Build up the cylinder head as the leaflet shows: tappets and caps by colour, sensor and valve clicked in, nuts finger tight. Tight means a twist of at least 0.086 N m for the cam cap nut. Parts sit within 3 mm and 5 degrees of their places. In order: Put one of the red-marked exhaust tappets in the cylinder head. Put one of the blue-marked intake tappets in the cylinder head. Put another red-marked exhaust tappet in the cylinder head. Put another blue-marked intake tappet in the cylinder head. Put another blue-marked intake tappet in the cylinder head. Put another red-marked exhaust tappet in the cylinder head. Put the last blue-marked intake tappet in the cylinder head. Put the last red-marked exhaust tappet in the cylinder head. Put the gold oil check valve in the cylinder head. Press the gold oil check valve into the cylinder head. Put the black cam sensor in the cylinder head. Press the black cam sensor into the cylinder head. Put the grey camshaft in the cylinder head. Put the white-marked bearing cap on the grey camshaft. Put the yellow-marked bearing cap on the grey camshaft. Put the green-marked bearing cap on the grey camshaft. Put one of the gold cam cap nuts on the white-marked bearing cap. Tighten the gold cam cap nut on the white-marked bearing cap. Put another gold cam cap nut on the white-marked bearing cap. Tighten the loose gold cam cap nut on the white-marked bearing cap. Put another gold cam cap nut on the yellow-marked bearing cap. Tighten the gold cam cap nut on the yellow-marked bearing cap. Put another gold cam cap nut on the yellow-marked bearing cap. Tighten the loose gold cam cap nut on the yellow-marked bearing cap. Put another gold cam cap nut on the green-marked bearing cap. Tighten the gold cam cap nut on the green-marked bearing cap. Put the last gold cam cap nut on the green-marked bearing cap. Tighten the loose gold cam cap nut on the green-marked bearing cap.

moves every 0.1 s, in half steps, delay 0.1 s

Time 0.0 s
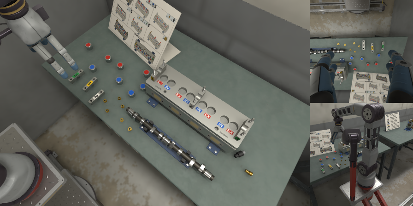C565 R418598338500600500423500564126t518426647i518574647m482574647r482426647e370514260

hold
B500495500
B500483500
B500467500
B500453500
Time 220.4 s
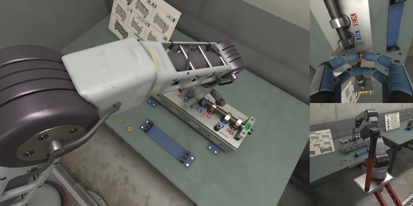C565 R526643329488598515421500438010t518487631i518513632m482505629r482495629e461544274

R499502502t500499500
Rt500499500i500502500m500500499r500500499
Rt500497500i500503500m500502499r500498499
Rt501494500i500506500m500507500r500493500
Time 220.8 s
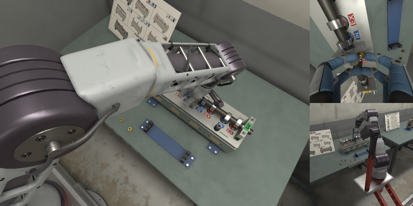C565 R526643329488598516419500441013t518485631i518514632m482507630r482493629e460544274

Rt501491499i500507500m500512501r500489501
Rt501492499i500505499
Rt500497499i500502499r500494501
Rt500503500i500499499
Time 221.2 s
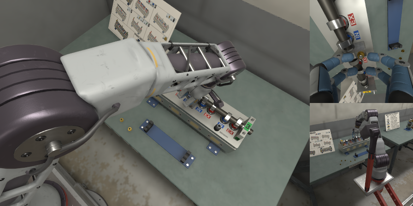C565 R526643329488598516419500441029t519476630i518521631m482518631r482483630e460544274

hold
Rt500503500r500499500
hold
Rt500501500
hold
R500500500500496500500
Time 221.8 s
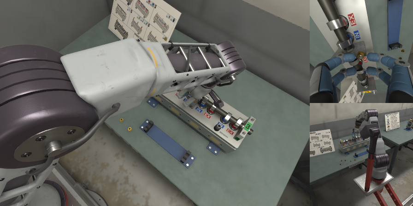C565 R526643329488598516419500441023t519480630i518520630m482519631r482481630e460544274

R497498495498460499500
R491496489498414499500
R490496487500386500500
R493494484500380500500
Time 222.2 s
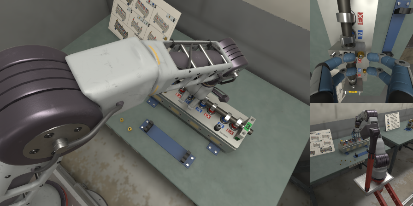C565 R525642328483598510449500414023t519480630i518520630m482519631r482481630e461545275

R499494483500380500500
R501494483500380500500
R504498483500380500500
R508498484498378499500
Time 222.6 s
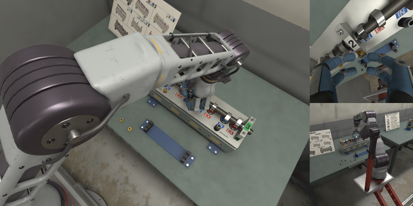C565 R525641324482598494534501406023t519480630i518520630m482519631r482481630e463548278

R512500486498378499500
R515500489499380502500
R516500493499380502500
R518500497498380499500
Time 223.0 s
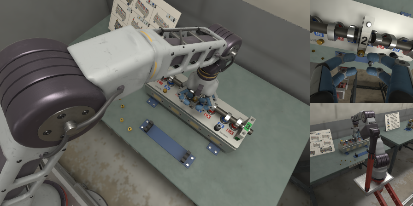C565 R528641321493598482594501466023t519480630i518520630m482519631r482481630e461548280

R517498501501380498500
R517500504500378500500
R516500508500378500500
R514500512500380500500
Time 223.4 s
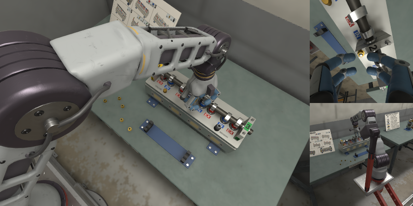C565 R532641321510598483585500552023t519481630i518520630m482519631r482481630e457544280

R510500513500382500500
R506500515500384500500
R503500515501388498500
R501502517501392498500
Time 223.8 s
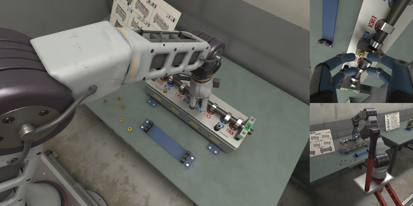C565 R534641324519598496517500599023t519481630i518520630m482519631r482481630e454540277

R498504514500394500500t500503500i500497500m500497500r500503500
R496506515500396500500t500505500i500495500m500495500r500505500
R493504512500398500500m500495500
R490504512500398500500t500503500i500495500m500495500r500505500
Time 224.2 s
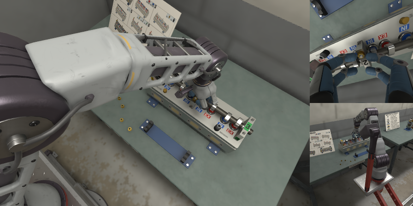C565 R533642328516598511444500583016t519484630i518517630m482516631r482484630e454539274

R488506508500396500500t500503500i500495500m500495500r500505500
R491504505500424500500t500503500i500495500m500495500r500505500
R495502503501466498500t500498500i500498500m500495500r500505500
R499502502i500501500m500495500r500505500
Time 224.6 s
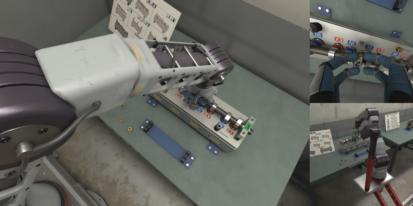C565 R531643330507598518407500536010t519487631i518513631m482510631r482489631e456540273

R500502500500500500500i500501500m500495500r500505500
Rt500502499i500497499m500498499r500502499
Rt500505498i500493497m500495496r500505496
Rt500506498i500491497m500494496r500506496
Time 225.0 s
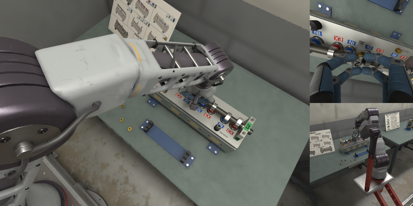C565 R531643330507598519406500535011t519485630i518513630m482507631r482493631e456540273

Rt500504499i500494498m500496498r500504498
Rt500504499i500494498m500495498r500504498
Rt500504498i500493497m500495497r500505497
R504502498500530500500t500505498i500492496m500494496r500506497
R511502493500572500500
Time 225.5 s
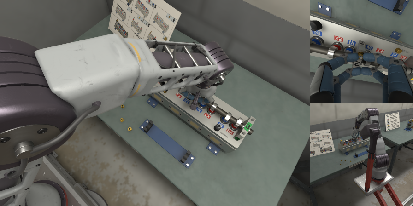C565 R531643330507598518407500537008t519487630i518511630m482506630r482494629e456540273

R513502490500596500500t500505497i500490495m500492496r500507496
R510502488500602500500t500506497i500488494m500491495r500509495
R509502486500602500500
R504502485500602500500t500507496i500487493m500489494r500511494
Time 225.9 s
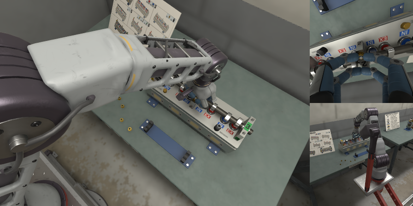C565 R533643328517598509451500587007t519488630i518512630m482505630r482494630e454539274

R503502484500604500500
R499502483500608500500t500508496i500485492m500488493r500512493
R497502482500612500500t500508495i500484491m500487491r500513492
R493502484500616500500
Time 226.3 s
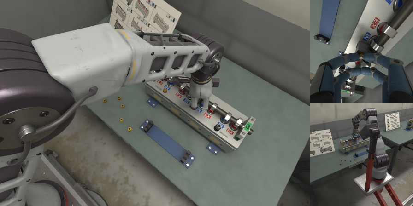C565 R534643324519598495526500597007t519488630i518512631m482505630r482494630e454540277

R490502484500620500500t500509495i500482490m500486491r500514491
R486502488500622500500
R485502490500622500500t499510494i500481488m500485489r500515490
R482502493499620502500
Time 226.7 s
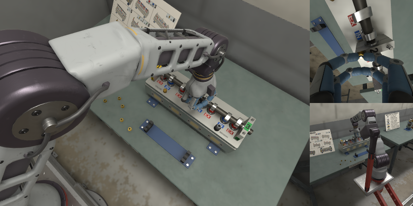C565 R531643321508598483591500542007t519488630i518511631m482505630r482495630e457544280

R481502497499620502500t500512493i500480487m500483488r500516489
R480502502500622500500t500512492i500479486r500517488
R482502506500622500500m500482487
R485502508502622501500t500513492i500478485m500481486r500518487
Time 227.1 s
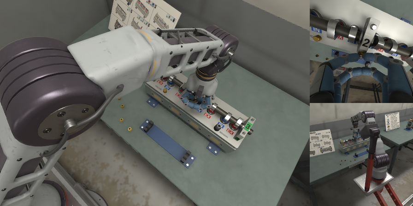C565 R527643321492598482590499457007t518488630i518512631m482505630r482495629e461548281

R487502513502622501500
R490502515502620501500t500514491i500477484m500480485r500520486
R494502516502620501500t500514490i500476483m500480484r500520485
R499502517502622501500
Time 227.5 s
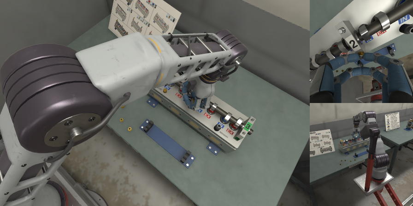C565 R525643324482598495525500403007t518488630i518511631m482505630r482495629e463549279

R500502518502622501500t501516490i500475482m500478483r500521484
R504502517502622501500t501516489i500474481m500478482r500522483
R510502516502622501500
R509502511502592501500t500518486i500473479m500477481r500523482
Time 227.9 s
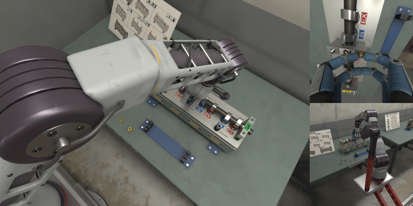C565 R525643328485598512441500419009t519487631i518512631m482505630r482495629e462546275

R505502507502546501500t499518487
Rt499509494i500486492m500488492r500512492
Rt500499500i500500501m500499500r500501500
Rm500501500r500499500
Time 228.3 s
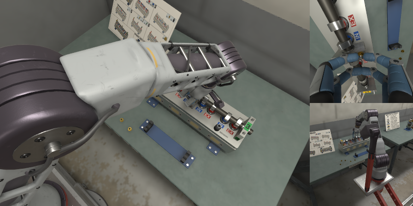C565 R526643329489598516419500441008t518487631i518512631m482505630r482495629e460544274

Rt500499500i500501500
Rt500499500i500501500m500500499r500500499
Rt500498500i500502500m500501499r500499499
Rt500494500i500506500m500505500r500495500
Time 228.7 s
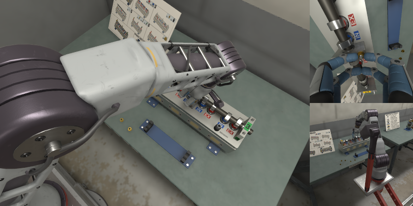C565 R526643329488598516419500441012t519486631i518513631m482507630r482493630e460544274

Rt500492499i500509499m500511500r500489500
Rt500495499i500507499m500511500r500489501
Rt500499500i500502500
Rt500502500i500499500m500504501
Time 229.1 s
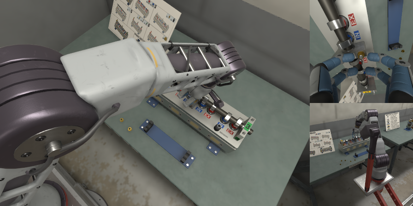C565 R526643329488598516419500441026t519478630i518521631m482517630r482483630e460544274

hold
hold
R500498500
R500486500
R497474500500498500500t500499500i500501500m500501500r500499500
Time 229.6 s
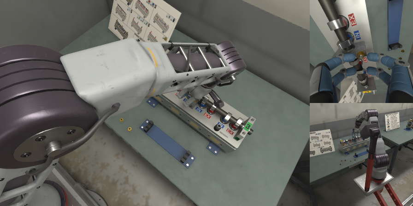C565 R526643329488598516419500441023t519480631i518520631m482519631r482481630e460544274

R489470501498488499500
R477474502498476499500
R458484504498458499500
R441496502498440499500
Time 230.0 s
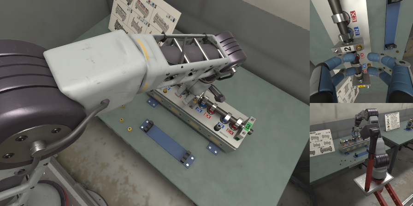C565 R523637330487598514427501431025t519480630i518521631m482520631r482480630e458541274

R424504507498422499500
R414510506498410499500
R408518507498406499500
R407520505500404497500
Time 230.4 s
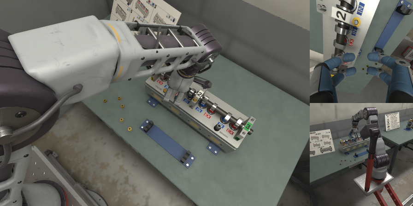C565 R506638330483598504478500403025t519480630i518521631m482520631r482480630e451537275

R407524508500404497500
R407528508500406497500
R407534508500406497500
R407536505501406498500
